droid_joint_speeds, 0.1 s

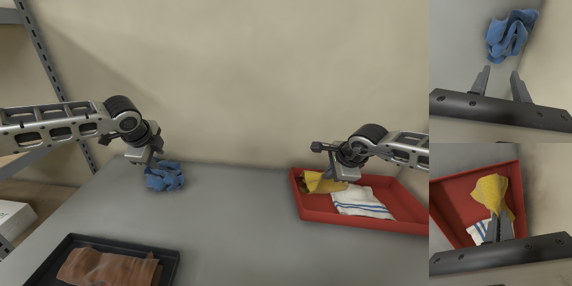R joints 87 66 -100 87 -109 57 -46, 548 -424 109, 43 -12 -89, 86 -23 45, 4. L joints 96 32 -101 86 77 -62 -46, 595 120 181, 45 -12 -88, 85 -22 47, 39. Torso joints 417. Base. Head -6 32. Camera 129 -9 513, 85 -8 -52, -10 -100 0

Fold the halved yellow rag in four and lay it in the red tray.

[-0.18, 0.15, -0.07, 0.31, -0.38, -0.22, 0.37, 0.97, 0.00, 0.00, 0.00, -0.01, 0.00, 0.00, -0.01, 0.64, 0.000, 0.000, 0.000, 0.00, 0.00, 0.00]
